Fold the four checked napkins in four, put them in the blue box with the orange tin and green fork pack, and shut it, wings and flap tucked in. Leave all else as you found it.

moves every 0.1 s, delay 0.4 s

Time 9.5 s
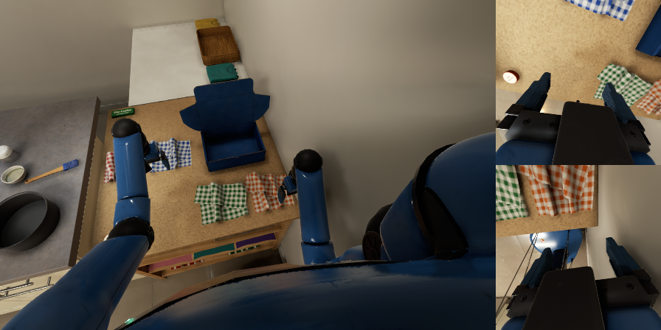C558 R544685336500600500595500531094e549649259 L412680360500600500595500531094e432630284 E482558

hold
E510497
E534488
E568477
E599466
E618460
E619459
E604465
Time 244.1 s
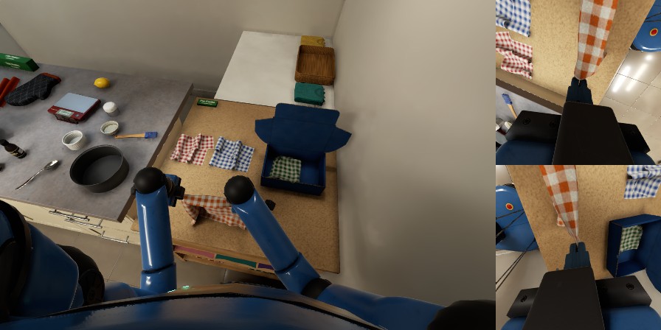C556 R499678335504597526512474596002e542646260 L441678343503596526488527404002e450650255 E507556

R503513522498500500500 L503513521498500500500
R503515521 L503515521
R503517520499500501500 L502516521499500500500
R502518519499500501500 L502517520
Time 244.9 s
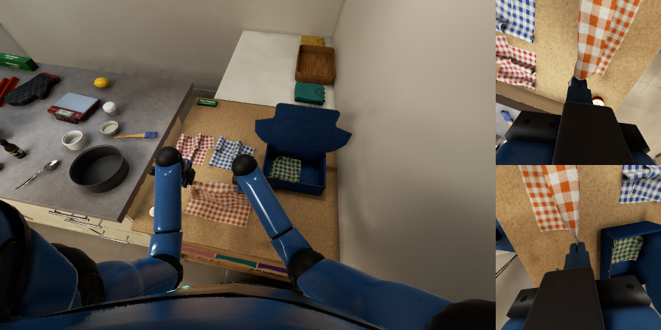C556 R501691355502598519512481597002e538641275 L443691363503598519487519403002e448647274 E507556

R502518520503500500500 L503518520503499500500
R503518520504500500500 L503517520504500500500
R503517521504500500500 L502516520504500500500
R502514519504500499500 L502515518504500500500
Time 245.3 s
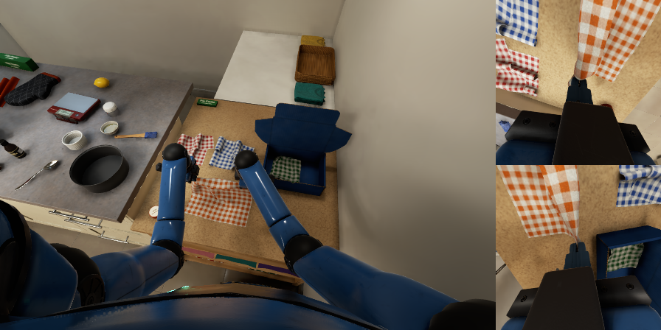C556 R502700364502598517512482598002e536636283 L444700372503598518488518402002e448645282 E507556

R502512515504500499500 L502513516503500499500
R501509511 L502509512502500499500
R501506507502500500500 L501505507502500500500
R501502504 L500503503
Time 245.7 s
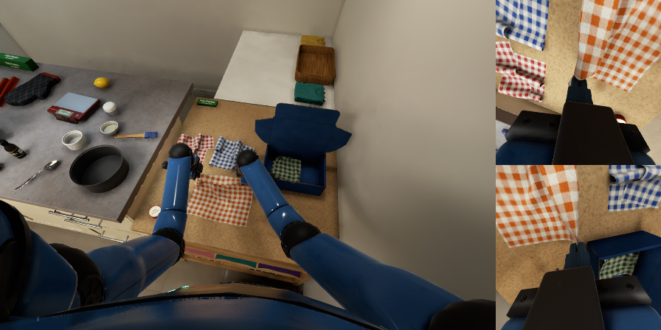C556 R504708373503597522512478597002e534631290 L445708381502597523488523403002e448643289 E507556

hold
hold
hold
hold
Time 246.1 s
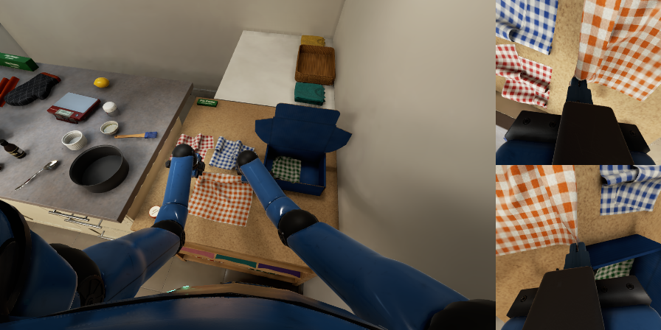C556 R504712377504597526512474596002e533628293 L446712385503597526488526404002e448641291 E507556

hold
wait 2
L499499500
L497499500
L497499500
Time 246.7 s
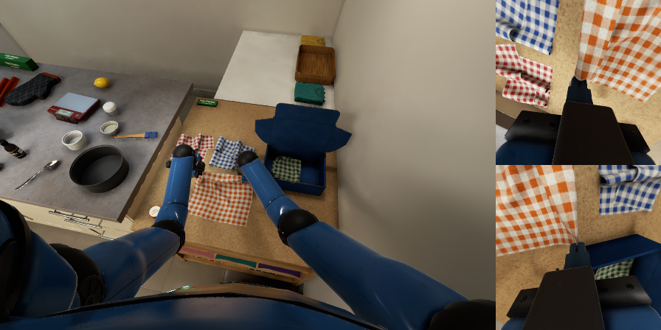C556 R504711378503597526512474596002e533628294 L446712385503597526488526404002e448641291 E507556

L497500500
L496500501
L496500500
L497499500
L498499500
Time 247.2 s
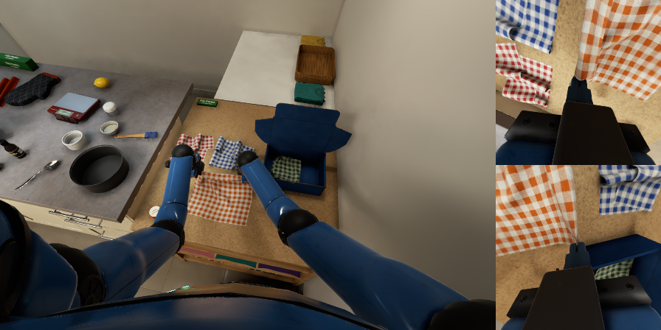C556 R504711378503597526512474596002e533628294 L445712385503597526488526404002e448641292 E507556

L498499500
hold
hold
hold
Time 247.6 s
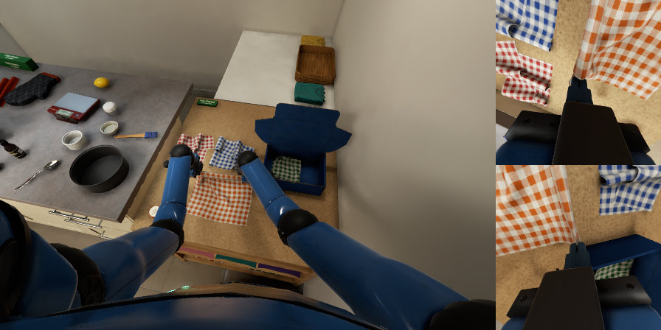C556 R504711378503597526512474596002e533628294 L444712386503597526488526404002e447641292 E507556

hold
R500500496499500500500 L500499497499500500500
R500499493498500500500 L500498494498501500500
R499498488496501500500 L500498490497501501500
R499498484495501501500 L499498486495501501500
R498499481495501501500 L499498483494501501500
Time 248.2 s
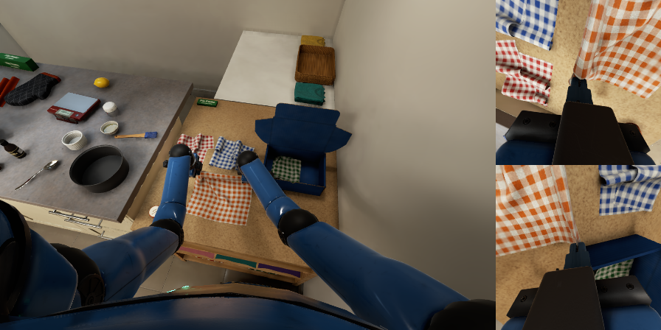C556 R504711378503597526512474596002e533629293 L443712385503597526488526404002e447641292 E507556

R498500478494502501500 L499500481494502501500
R498502477494502501500 L498503480495502501500
R497505477494502500500 L498505481495501501500
R497507478495502500500 L498507482494501501500
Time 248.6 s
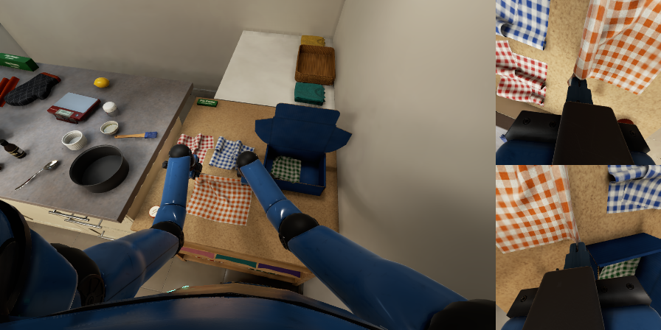C556 R504711372502598520513480597002e534632290 L443711381503598520486520403002e447642290 E507556

R497509479495501501500 L498509482494502501500
R497510480495501501500 L497510483495502500500
R498510480495502501500 L498510483496502500500
R498510480496502501500 L498511484496502501500
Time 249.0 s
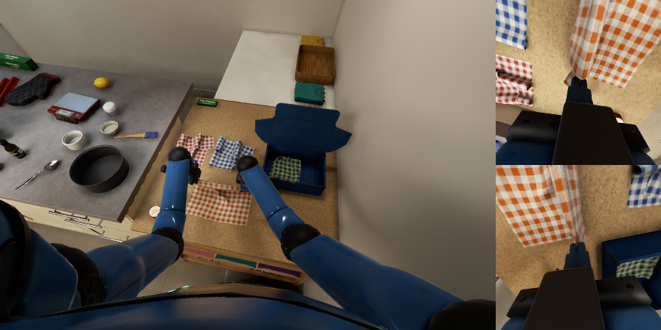C556 R502712362502599511517489598002e535635285 L442712372501599512484512402002e447644286 E507556

R497511480497501501500 L498511485497501501500
R498513481497501500500 L498512485497501501500
R498514484497502500500 L498513486497502501500
R499514487 L499514489
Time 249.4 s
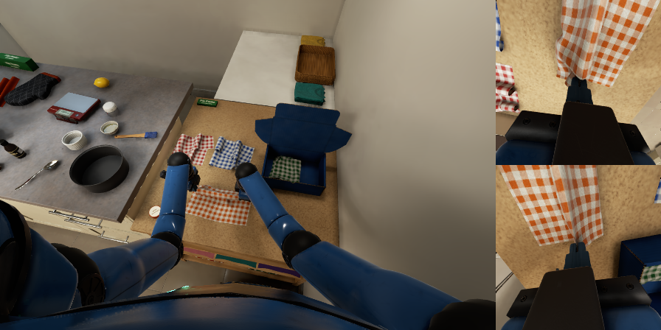C556 R501717353501600504519496598002e536637281 L441717364501600504481505402002e447645283 E507556

R499513491 L499513492
R499510494 L499510495
R500506497 L499506497
R500503498 L500503498
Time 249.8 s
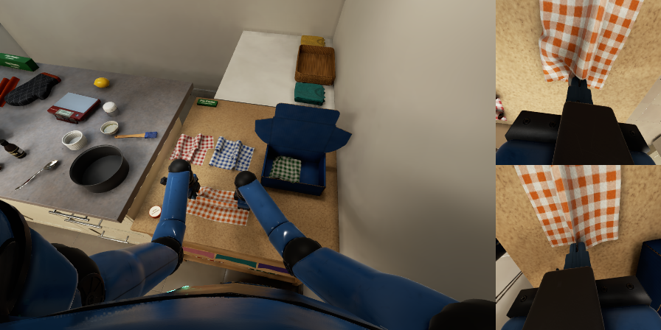C556 R500723345500600500521500598002e536639279 L441723358500600500478500402002e447646281 E507556

hold
hold
hold
R500501500 L500501499
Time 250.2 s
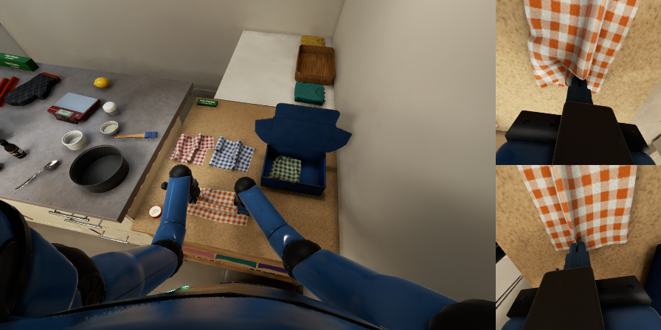C556 R500727343500600500521500598002e536639278 L440727356500600500478500402002e447646280 E507556

R500502500 L500502499
R500503499 L499503498
R500505498 L499504498
R500507498 L499506498
R500507498 L499507497
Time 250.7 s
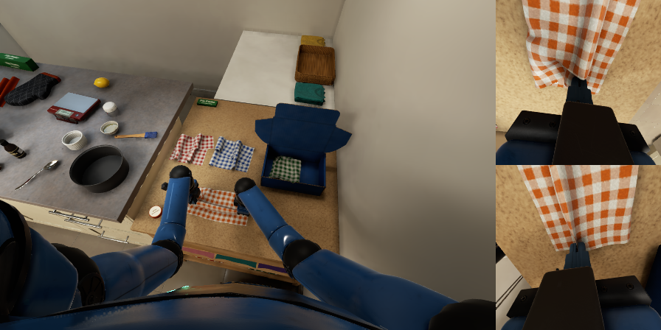C556 R500727343500600500521500598002e536639278 L440727356500600500478500402002e447646280 E507556

R500506498 L499506497
R500506498 L499505498
R500506497 L500505498
R501505498 L500505499
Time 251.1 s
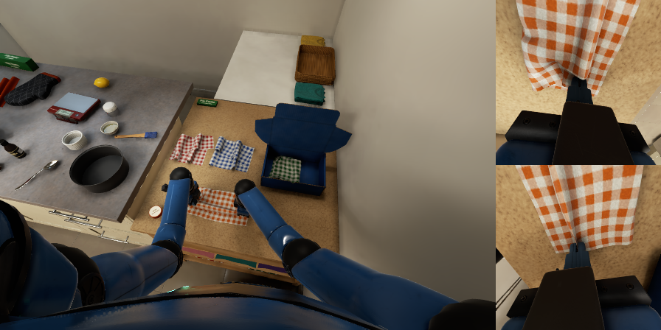C556 R500730342500600500521500598002e535638279 L440729355500600500478500402002e447646279 E507556

R501504499
hold
hold
hold
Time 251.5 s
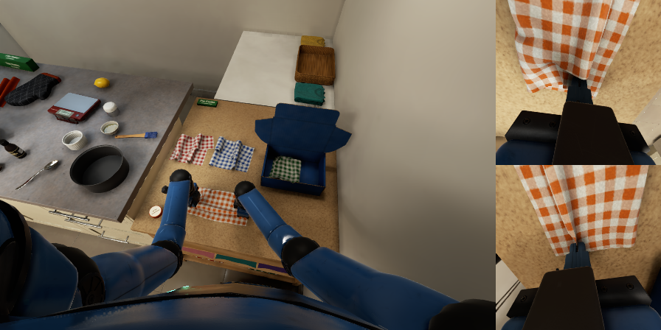C556 R499731342500600500521500598002e535638280 L440731355500600500478500402002e447646280 E507556

L500502500
L500503500
hold
L500501501
L500499501
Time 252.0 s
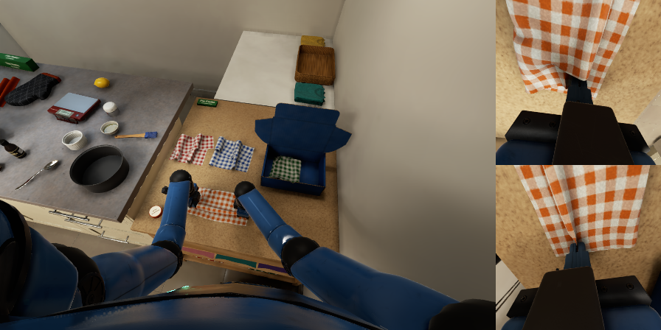C556 R499731342500600500521500598002e535638280 L440732354500600500478500402002e447646280 E507556

L499499501500500500510
L498500499500500500507
L496500499500500500512
L495500499
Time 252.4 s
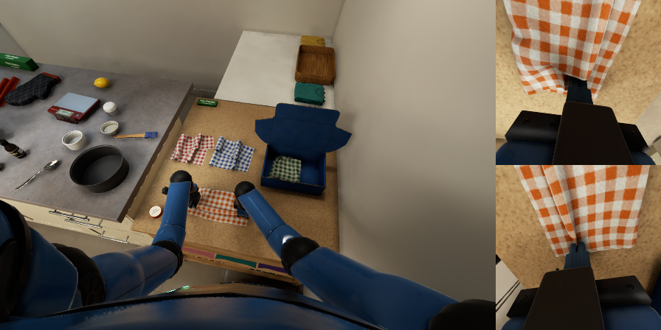C556 R499732342500600500521500598002e535638279 L440732354500600500478500402002e447646279 E507556

L496501500499500500508
L496501500
L495501499500500500518
L495502499
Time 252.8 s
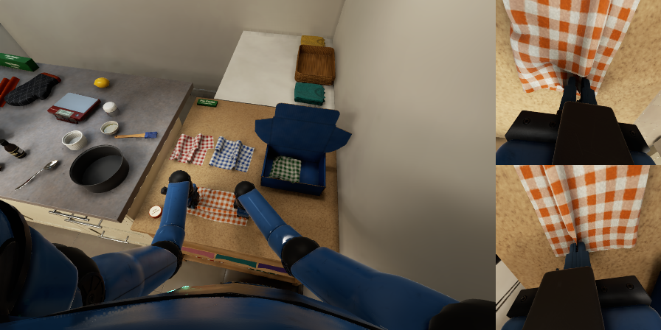C556 R499731342500600500521500598002e535638280 L438732354500600500478500402012e447646279 E507556

L495502499
L495501500
L495501500
L496501499
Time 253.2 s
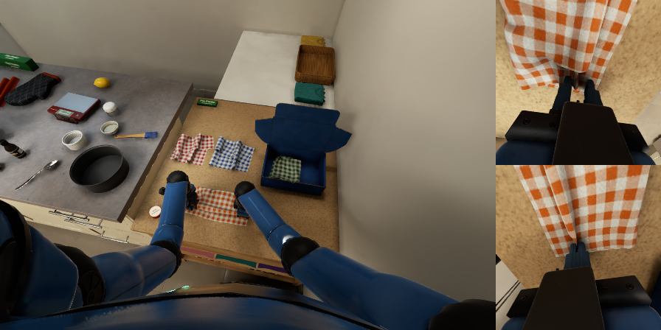C556 R499731342500600500521500598002e535638279 L436733353500600500478500402026e446646280 E507556

L496501499
hold
L498501500
L499501500
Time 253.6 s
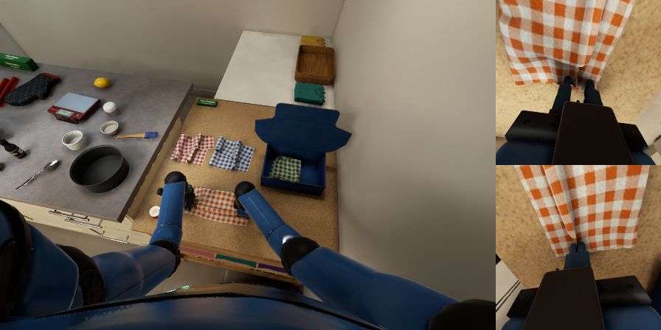C556 R499732342500600500521500598002e535638279 L434733353500600500478500402026e446646280 E507556

hold
L500500500
L499498500
L499497500500500500503
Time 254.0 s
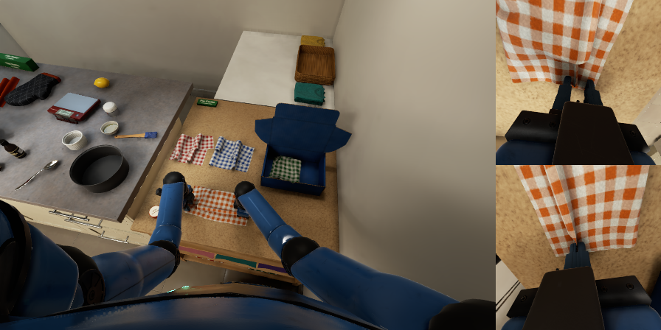C556 R499732342500600500521500598002e535638280 L433733353500600500478500402026e445646280 E507556

L500493500
L500489500500500500507
L500486500
L500484500
L500485501
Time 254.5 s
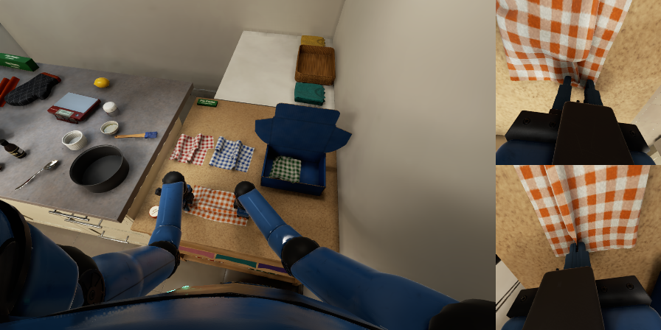C556 R499732342500600500521500598002e535638279 L433732353500600500478500402026e446646279 E507556

L500488501500500500503
L500492500
L500495500
hold
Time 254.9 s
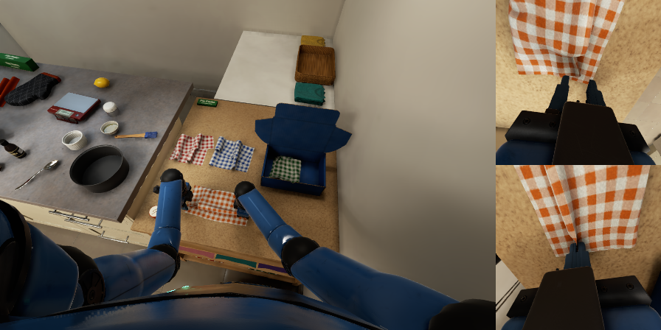C556 R499731342500600500521500598002e535638280 L433725353500600500478500402033e446647277 E507556

L500499501
hold
hold
hold
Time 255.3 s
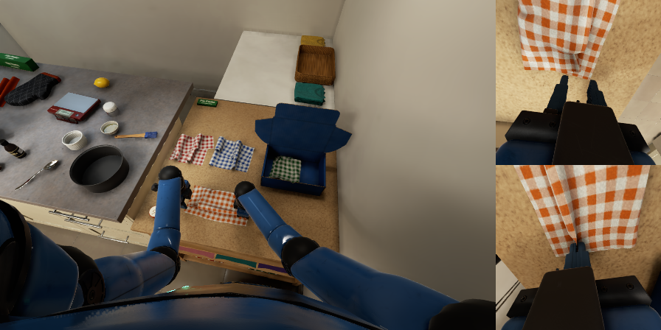C556 R499731342500600500521500598002e535638279 L433722353500600500478500402036e446647276 E507556

hold
L501500500
L502500501
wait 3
R501502499500500500507
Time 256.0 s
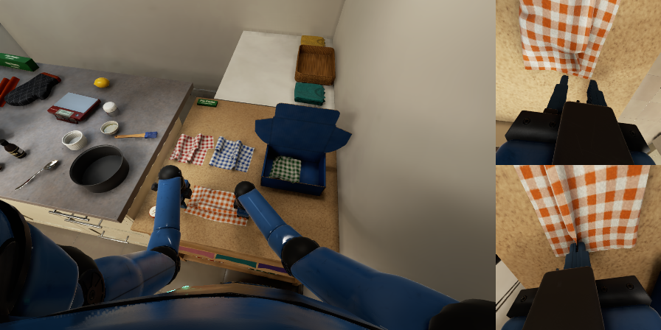C556 R499731342500600500521500598002e535638279 L433722353500600500478500402036e446647276 E507556

R501501499500500500516
R502500499
hold
hold
hold
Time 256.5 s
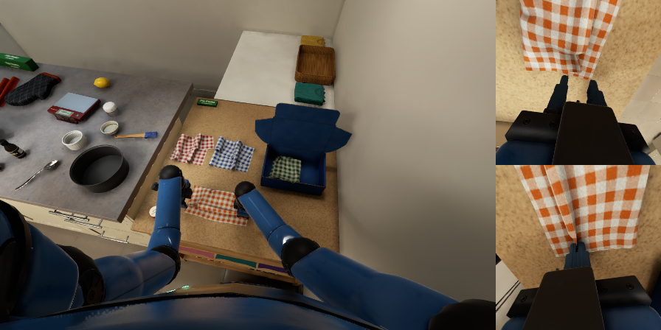C556 R499731342499600500521500598002e535638279 L434722353500600500478500402036e446647276 E507556

hold
R500499500500500500512
hold
R500499500
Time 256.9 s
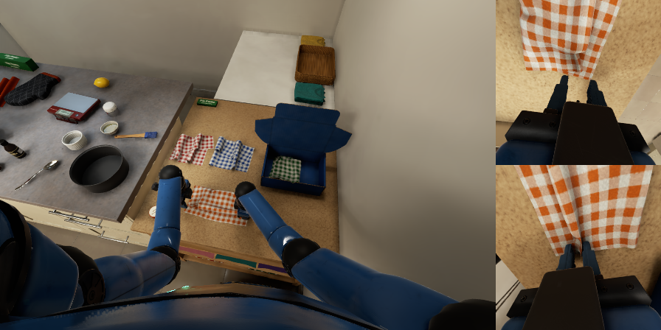C556 R500732342500600500521500598018e535638279 L433722353500600500478500402036e446647276 E507556

R500498499
R500497499
R500496500
R500493500500500500506
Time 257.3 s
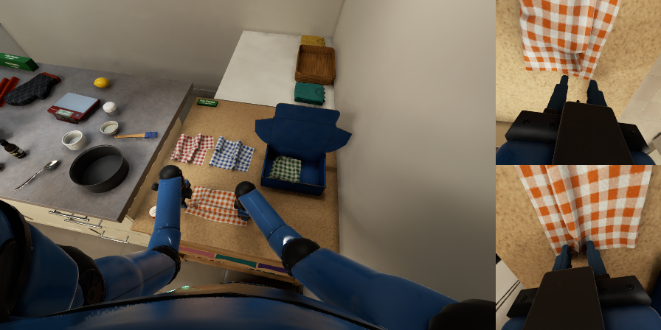C556 R500731342500600500521500598030e535638279 L433722353500600500478500402036e446647276 E507556

R500489500
R500485500500500500514
R500483500
R500484500
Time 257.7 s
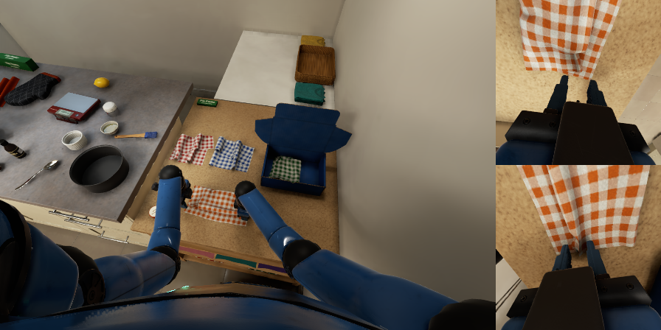C556 R500729342500600500521500598030e536639277 L433722353500600500478500402036e446647276 E507556

R500488500
R500492500
hold
R500499500
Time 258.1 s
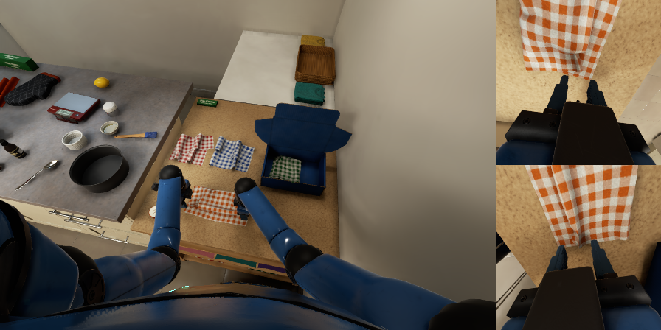C556 R500722342500600500521500598044e537641275 L433722353500600500478500402036e446647276 E507556

hold
hold
hold
hold
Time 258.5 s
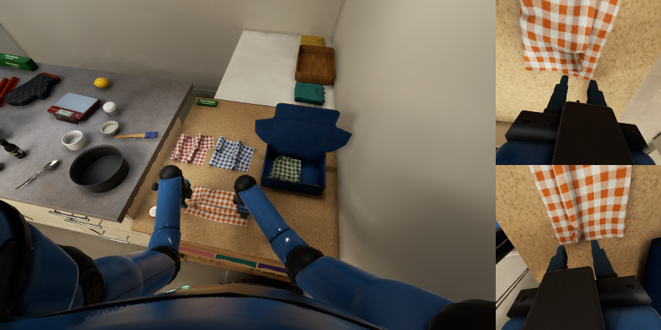C556 R500720342500600500521500598044e538641274 L433722353500600500478500402036e446647276 E507556

R501500500
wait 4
L503500499 B500502500
L506500499 B500505500
L507500499 B500508500
L508500499 B500510500
L510500498 B500512500
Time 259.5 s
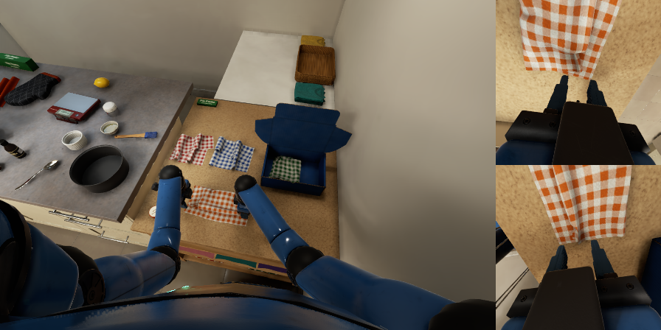C556 R500720342500600500521500598044e537641274 L434722353500600500478500402036e446647276 E507556

L512500498 B500513500
L514500498 B500514500
L515500498 B500515500
L514500498 B500515500
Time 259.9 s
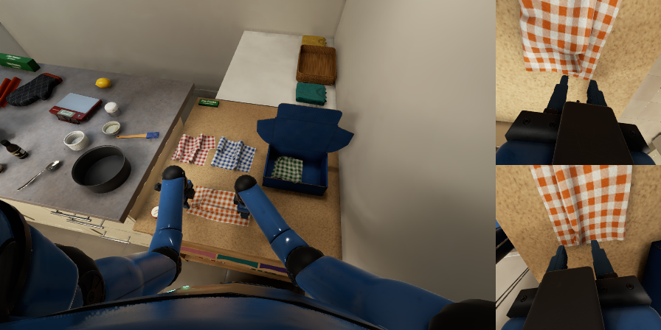C556 R500720342500600500521500598044e537641274 L437722353500600500478500402036e446647275 E507556

L514500498 B500514500
L513499498 B500513500
L512499499 B500511500
L509500499 B500510500
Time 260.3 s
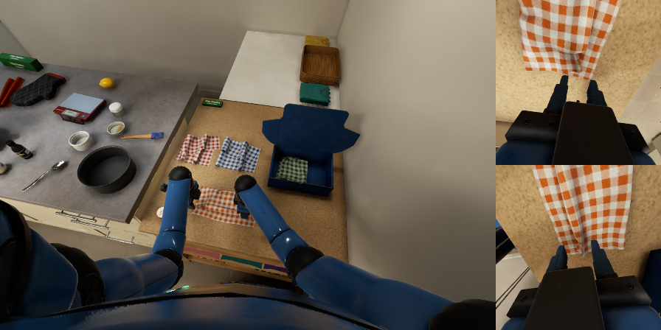C556 R500720342500600500521500598044e537641274 L443722352500600500478500402036e448647273 E507556

L508500499 B500508500
L506499499 B500505500
hold
hold
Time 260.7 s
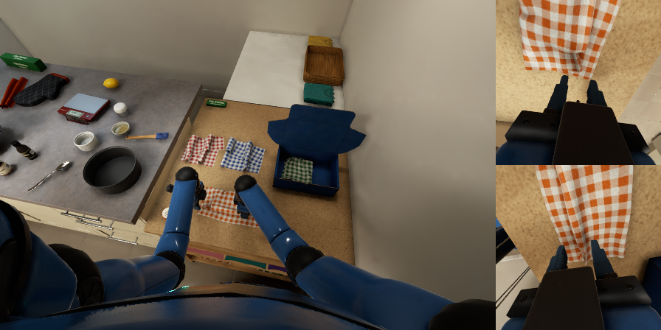C556 R500720342500600500521500598044e538641274 L449722351500600500478500402036e450648273 E507556

hold
hold
R500499500 L500499500
Re501507498 Le500506499
